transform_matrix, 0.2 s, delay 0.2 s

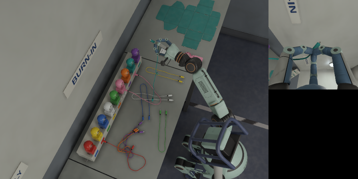R 525 -184 665, 97 -26 1, -14 -50 85, 1, tips 0 -9 133, 5 3 131, -8 6 134. Base. Camera 211 709 1868, 22 -42 -88, -92 -40 -4
matrix: 0.212 -0.143 0.967 0.525 0.828 -0.500 -0.255 -0.184 0.520 0.854 0.012 0.665; gripper: 0.001; thumb: 0.000 -0.009 0.133; index: 0.005 0.003 0.131; middle: -0.008 0.006 0.134
base: 0.000 0.000 0.000

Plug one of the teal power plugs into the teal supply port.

matrix: 0.339 -0.128 0.932 0.524 0.802 -0.479 -0.358 -0.232 0.492 0.868 -0.060 0.644; gripper: 0.000; thumb: 0.000 -0.001 0.127; index: -0.002 -0.001 0.126; middle: 0.003 -0.002 0.125
